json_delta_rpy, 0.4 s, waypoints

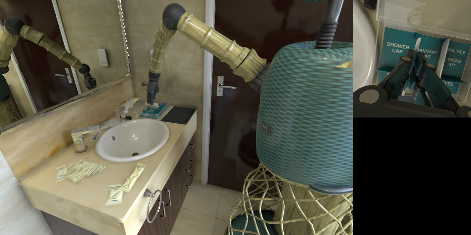R 600 -808 106, 21 -13 -97, -56 -83 -1, 3. Base. Camera 633 553 634, -15 -88 -45, -98 18 -4

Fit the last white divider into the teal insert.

{"arm": {"position": {"x": 15.3, "y": -10.2, "z": -20.9}, "rotation": {"roll": -0.1, "pitch": -0.5, "yaw": 5.9}, "grip": 0.00}}
